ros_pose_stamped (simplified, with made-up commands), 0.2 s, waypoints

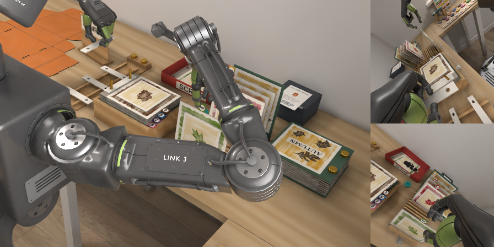R 386 -261 1015, -7 1 -100, 100 -1 -7, 26, tips 15 26 124, 24 68 125, 7 67 125, -10 40 66, -21 40 60. L 466 160 965, 1 -1 -100, 1 100 -1, 9, tips 18 -30 107, 18 -62 108, 7 -45 63, -10 -43 56, -22 -42 51. Base. Camera -381 -716 1632, 66 43 -62, 59 -80 7
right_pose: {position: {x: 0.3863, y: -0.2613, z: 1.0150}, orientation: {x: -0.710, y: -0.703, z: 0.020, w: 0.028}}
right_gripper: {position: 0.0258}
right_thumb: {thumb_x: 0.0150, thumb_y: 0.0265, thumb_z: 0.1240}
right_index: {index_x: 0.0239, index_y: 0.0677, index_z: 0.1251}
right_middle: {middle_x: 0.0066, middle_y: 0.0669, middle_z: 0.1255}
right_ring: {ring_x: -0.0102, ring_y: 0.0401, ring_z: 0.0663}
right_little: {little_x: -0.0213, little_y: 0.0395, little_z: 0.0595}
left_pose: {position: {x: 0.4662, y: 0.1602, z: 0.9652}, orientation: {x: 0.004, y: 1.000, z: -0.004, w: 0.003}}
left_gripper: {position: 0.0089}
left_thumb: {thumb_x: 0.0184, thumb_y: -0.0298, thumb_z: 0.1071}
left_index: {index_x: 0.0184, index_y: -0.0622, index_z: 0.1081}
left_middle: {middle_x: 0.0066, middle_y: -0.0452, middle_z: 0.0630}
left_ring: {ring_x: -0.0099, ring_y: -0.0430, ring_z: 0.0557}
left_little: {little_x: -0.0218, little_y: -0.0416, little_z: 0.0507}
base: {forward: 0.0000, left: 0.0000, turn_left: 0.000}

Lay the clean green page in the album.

right_pose: {position: {x: 0.3901, y: -0.2618, z: 0.9923}, orientation: {x: -0.710, y: -0.703, z: 0.020, w: 0.029}}
right_gripper: {position: 0.0212}
right_thumb: {thumb_x: 0.0149, thumb_y: 0.0288, thumb_z: 0.1240}
right_index: {index_x: 0.0238, index_y: 0.0655, index_z: 0.1250}
right_middle: {middle_x: 0.0066, middle_y: 0.0646, middle_z: 0.1254}
right_ring: {ring_x: -0.0103, ring_y: 0.0402, ring_z: 0.0655}
right_little: {little_x: -0.0209, little_y: 0.0395, little_z: 0.0595}
left_pose: {position: {x: 0.4663, y: 0.1602, z: 0.9653}, orientation: {x: 0.004, y: 1.000, z: -0.004, w: 0.003}}
left_gripper: {position: 0.0000}
left_thumb: {thumb_x: 0.0187, thumb_y: -0.0359, thumb_z: 0.1040}
left_index: {index_x: 0.0194, index_y: -0.0553, index_z: 0.1049}
left_middle: {middle_x: 0.0066, middle_y: -0.0449, middle_z: 0.0628}
left_ring: {ring_x: -0.0103, ring_y: -0.0424, ring_z: 0.0560}
left_little: {little_x: -0.0214, little_y: -0.0416, little_z: 0.0507}
base: {forward: 0.0002, left: 0.0000, turn_left: 0.000}
